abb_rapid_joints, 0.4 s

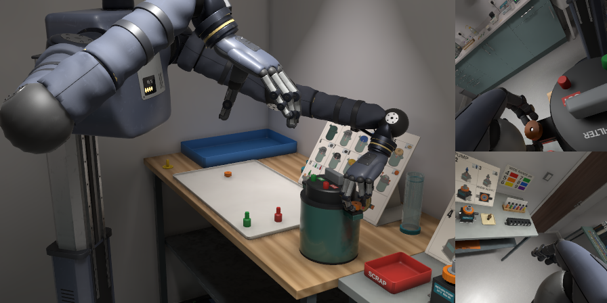R joints 75 68 -43 129 -105 99 -127, 448 -278 1361, 0 0 -100, 100 0 0, 96, tips 15 -12 123, 21 106 124, 4 106 125, -13 107 122, -28 104 102. L joints 61 17 -52 37 86 -97 -111, 586 171 1035, 0 0 -100, 57 82 0, 29, tips 12 -25 124, 23 -70 125, 6 -69 124, -10 -43 56, -22 -42 51. Torso joints 924. Base. Camera 667 -1116 1578, -29 91 -31, 95 31 -1
T_ROB_R: MoveAbsJ [74.7,67.7,-42.9,129.2,-105.5,98.6,-127.5], vmax, fine, tool0;
T_ROB_R: g_MoveTo 96.0;
T_ROB_R: Set_thumb [14.9,-12.0,123.1];
T_ROB_R: Set_index [21.1,105.6,124.2];
T_ROB_R: Set_middle [3.9,106.3,125.3];
T_ROB_R: Set_ring [-12.5,106.7,121.6];
T_ROB_R: Set_little [-28.1,104.4,102.2];
T_ROB_L: MoveAbsJ [60.8,16.5,-52.1,37.1,85.6,-97.3,-111.3], vmax, fine, tool0;
T_ROB_L: g_MoveTo 29.4;
T_ROB_L: Set_thumb [11.9,-25.0,124.0];
T_ROB_L: Set_index [23.5,-69.8,125.2];
T_ROB_L: Set_middle [6.2,-69.2,123.8];
T_ROB_L: Set_ring [-10.0,-43.2,56.0];
T_ROB_L: Set_little [-21.8,-41.9,51.1];
Set_torso [923.6];
Set_base [0.0,0.0,0.0];

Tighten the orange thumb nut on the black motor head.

T_ROB_R: MoveAbsJ [74.7,67.7,-42.8,129.3,-105.4,98.7,-127.4], vmax, fine, tool0;
T_ROB_L: MoveAbsJ [50.5,26.2,-45.1,59.1,84.4,-82.5,-79.3], vmax, fine, tool0;
T_ROB_L: g_MoveTo 31.3;
T_ROB_L: Set_thumb [13.9,-23.0,124.0];
T_ROB_L: Set_index [23.5,-69.4,125.2];
T_ROB_L: Set_middle [6.2,-70.0,124.7];
T_ROB_L: Set_ring [-10.0,-41.2,62.0];
T_ROB_L: Set_little [-21.8,-41.9,54.1];
